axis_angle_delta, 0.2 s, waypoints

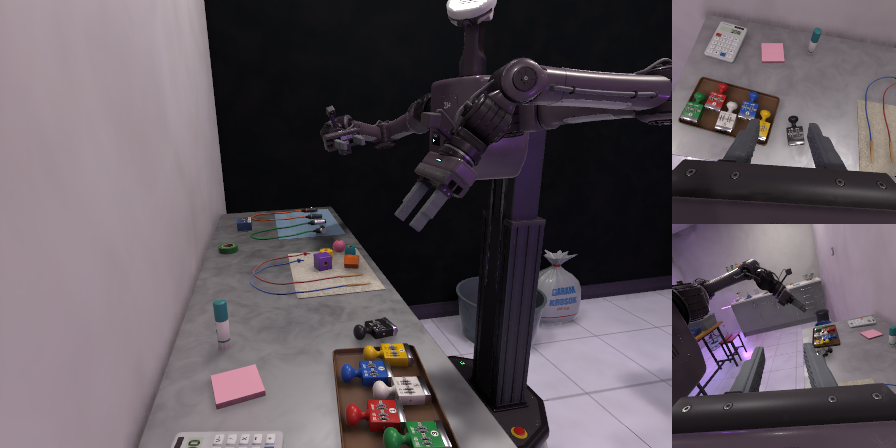R 387 -47 337, -12 99 -6, 98 10 -18, 45. L 403 468 249, 64 2 -77, 7 -100 3, 55. Camera 651 1121 435, -17 -95 -27, -98 18 -3

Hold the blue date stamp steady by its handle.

right position: 2.6 3.3 -4.3; rotation: 0.03 0.04 -1.00 16.8
left position: 3.6 4.8 -6.9; rotation: 0.15 0.47 -0.87 5.5; gripper: 4.6
